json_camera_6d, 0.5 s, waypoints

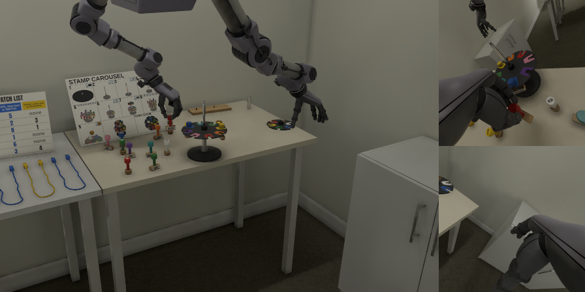R 329 -97 1744, -1 91 41, 87 -19 46, 96, tips 15 -12 123, 26 105 124, 5 106 125, -16 106 122, -40 102 103. L -206 -127 1903, -1 91 41, -97 -11 20, 18, tips 15 -29 124, 22 -61 126, 5 -63 125, -12 -42 58, -28 -39 53. Base. Camera 1608, 1 -91 -41
{"right": {"position": [0.329, -0.097, 1.744], "rotation": [-0.496, -0.358, 0.791, 0.868, -0.193, 0.457], "gripper": 0.096, "thumb": [0.015, -0.012, 0.123], "index": [0.026, 0.105, 0.124], "middle": [0.005, 0.106, 0.125], "ring": [-0.016, 0.106, 0.122], "little": [-0.040, 0.102, 0.103]}, "left": {"position": [-0.206, -0.127, 1.903], "rotation": [-0.227, 0.396, -0.890, -0.974, -0.106, 0.201], "gripper": 0.018, "thumb": [0.015, -0.029, 0.124], "index": [0.022, -0.061, 0.126], "middle": [0.005, -0.063, 0.125], "ring": [-0.012, -0.042, 0.058], "little": [-0.028, -0.039, 0.053]}, "base": [0.000, 0.000, 0.000]}

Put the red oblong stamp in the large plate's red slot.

{"right": {"position": [0.329, -0.097, 1.744], "rotation": [-0.496, -0.357, 0.792, 0.868, -0.194, 0.456], "gripper": 0.096, "thumb": [0.015, -0.012, 0.123], "index": [0.026, 0.105, 0.124], "middle": [0.005, 0.106, 0.125], "ring": [-0.016, 0.106, 0.122], "little": [-0.040, 0.102, 0.103]}, "left": {"position": [-0.209, -0.120, 1.791], "rotation": [-0.247, 0.393, -0.886, -0.969, -0.110, 0.222], "gripper": 0.003, "thumb": [0.016, -0.036, 0.123], "index": [0.022, -0.057, 0.125], "middle": [0.005, -0.060, 0.124], "ring": [-0.012, -0.042, 0.058], "little": [-0.027, -0.040, 0.053]}, "base": [0.000, 0.000, 0.000]}
